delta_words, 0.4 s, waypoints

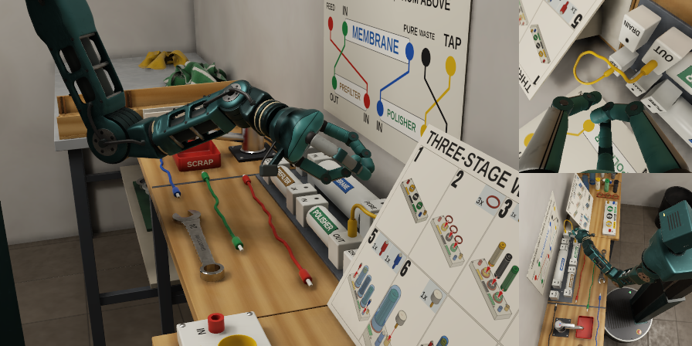R 148 378 1015, 82 49 -29, 6 43 90, 15, tips 0 -16 153, -12 -7 128, -14 8 153. Base. Camera 538, -1 34 94, 100 3 0

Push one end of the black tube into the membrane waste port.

R left 7 down 7 away 59 tipnear 6 ccw 6 tipleft 9 open 14t500493500i532518525m494503500 B500500500
